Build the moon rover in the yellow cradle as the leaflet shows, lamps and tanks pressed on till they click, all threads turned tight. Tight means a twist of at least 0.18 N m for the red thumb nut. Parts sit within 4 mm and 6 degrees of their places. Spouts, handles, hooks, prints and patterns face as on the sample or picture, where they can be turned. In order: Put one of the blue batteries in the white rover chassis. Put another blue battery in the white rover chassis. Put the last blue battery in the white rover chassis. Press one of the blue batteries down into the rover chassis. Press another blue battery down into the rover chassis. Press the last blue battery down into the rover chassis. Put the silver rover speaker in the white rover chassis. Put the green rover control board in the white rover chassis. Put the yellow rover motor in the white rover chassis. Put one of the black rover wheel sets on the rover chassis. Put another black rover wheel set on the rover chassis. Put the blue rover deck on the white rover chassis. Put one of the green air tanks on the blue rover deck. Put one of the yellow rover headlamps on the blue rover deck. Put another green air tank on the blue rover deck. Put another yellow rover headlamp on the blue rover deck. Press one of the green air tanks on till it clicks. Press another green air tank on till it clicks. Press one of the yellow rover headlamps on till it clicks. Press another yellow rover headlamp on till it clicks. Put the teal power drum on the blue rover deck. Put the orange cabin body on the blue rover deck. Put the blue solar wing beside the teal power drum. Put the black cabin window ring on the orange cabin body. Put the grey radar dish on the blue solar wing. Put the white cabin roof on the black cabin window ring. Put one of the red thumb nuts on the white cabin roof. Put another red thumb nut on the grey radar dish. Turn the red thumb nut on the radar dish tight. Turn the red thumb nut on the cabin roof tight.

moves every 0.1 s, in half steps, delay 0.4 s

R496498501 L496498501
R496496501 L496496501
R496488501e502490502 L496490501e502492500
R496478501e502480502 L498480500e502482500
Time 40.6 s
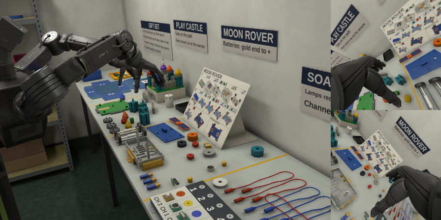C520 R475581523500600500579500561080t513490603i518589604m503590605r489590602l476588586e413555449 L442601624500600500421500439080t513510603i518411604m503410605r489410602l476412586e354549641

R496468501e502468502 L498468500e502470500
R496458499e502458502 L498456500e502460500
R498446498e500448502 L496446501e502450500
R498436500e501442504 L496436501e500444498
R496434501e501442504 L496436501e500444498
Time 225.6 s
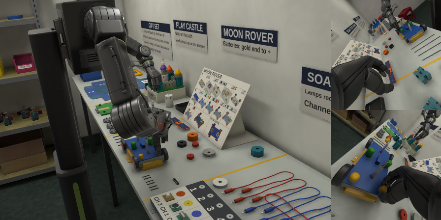C520 R476651535500600500487500599020t513523604i520555605m505556605r491535548l481534544e469579445 L470622655500600500446500584025t512480604i520442605m505442605r492466555l482467550e402533666

Rr500500502l500500501
Rl500500501
Rl500500501
hold
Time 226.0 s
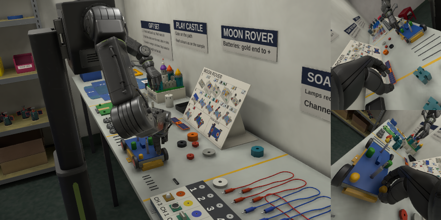C520 R476652535499600500487500599021t513523604i520556605m505556605r491534554l482532548e469579445 L470622655500600500446500584025t512480604i520442605m505442605r492466555l482467550e402533666

R500488498l500501501
R500470498
R500444498
R498418498
R498412498
R498422498
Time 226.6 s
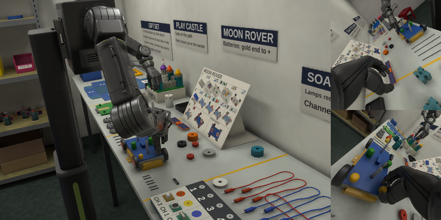C520 R476650535499600500487500599021t513523604i520556605m505556605r491534555l482533549e469578444 L470622655500600500446500584025t512480604i520442605m505442605r492466555l482467550e402533666

R498444498
R498468498
hold
hold
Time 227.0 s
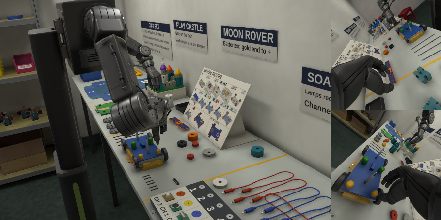C520 R476637535500600500487500599021t513523604i520556605m505556605r491534555l482533550e471575441 L470622655500600500446500584025t512480604i520442605m505442605r492466555l482467550e402533666

hold
hold
Rt504501501i500504500m500501500
Rt524512498i501516501m500510503r500500504l501500501
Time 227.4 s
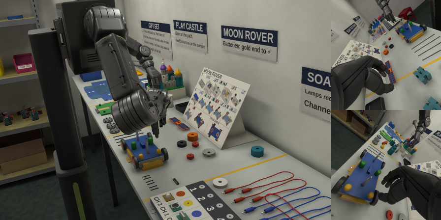C520 R476633535500600500487500599021t513523604i520556605m505556605r491534555l482533550e471574440 L470622655500600500446500584025t512480604i520442605m505442605r492466555l482467550e402533666

Rt539528487i502540494m500537502r499507529l500499511
Rt538543473i502555480m499553494r496543545l494518534
Rt517549464i501544478m498557478r494579527l485552532
Rt495541467i500522485r495575501l484566511
Rt488524481i500506494r498548481l488552489
Rt494508494i499498502m500504496l497520490
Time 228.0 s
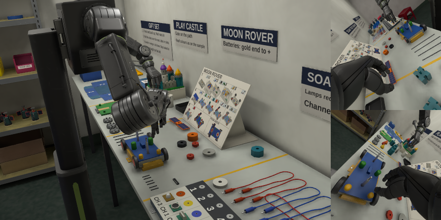C520 R476633535499600500487500599030t544539599i522584604m505580610r491534574l482531557e471574440 L470622655500600500446500584025t512480604i520442605m505442605r492466555l482467550e402533666

Rt498495505i495484513m499482513r500499501l500505496
Rt495482510i492456522m499443516r502459517l502484510
Rt486471510i494434517m501418489r505424501l508453509
Rt476463502i497443506m502433465r506426468l514437484
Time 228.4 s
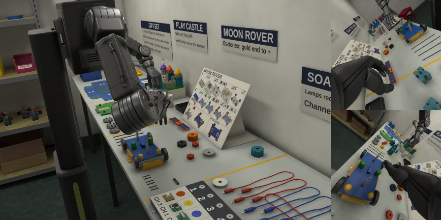C520 R476633535499600500487500599023t550586563i522617586m504626588r485617586l466598577e471574440 L470622655500600500446500584025t512480604i520442605m505442605r492466555l482467550e402533666

Rt477469495i499468498m503467463r504457459l512453465
Rt484480495m501492481l509481467
Rt491490497i500497499
Rt496496498i501496499m500500495r500499494l501500495
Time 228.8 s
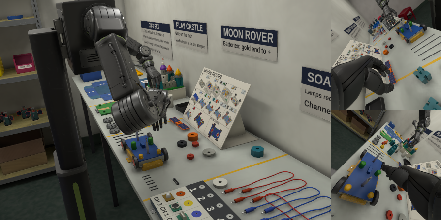C520 R476633535499600500487500599000t539565574i514564608m503553594r489559596l471566588e471574440 L470622655500600500446500584025t512480604i520442605m505442605r492466555l482467550e402533666

R494500501502502500500t498497499r500500495
R482500504506508499500i500496499l500500499
R467500513510518499500i500497499
R452498521514526500500i500498500
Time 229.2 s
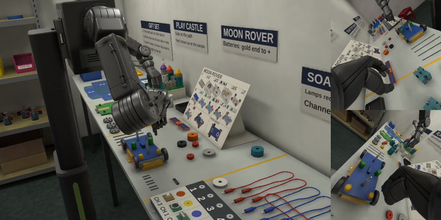C520 R476633535499600500487500599000t519539568i514544605m505536566r492534560l481532551e471574440 L470622655500600500446500584025t512480604i520442605m505442605r492466555l482467550e402533666

R439498525516534500500i500501500
R433498527518538500500
R429498530520538497500
R429500530520538497500
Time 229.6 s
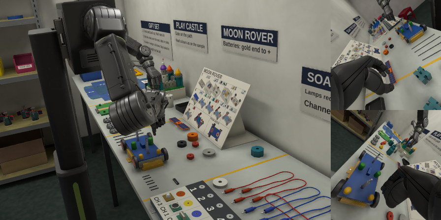C520 R473633536500600504493496600000t518537568i515539604m505537562r492534555l481532550e465575440 L470622655500600500446500584025t512480604i520442605m505442605r492466555l482467550e402533666

R431508530520538495500i500501501
R431520530520538495500
R441530524516534496500
R456536516510524497500i500501500
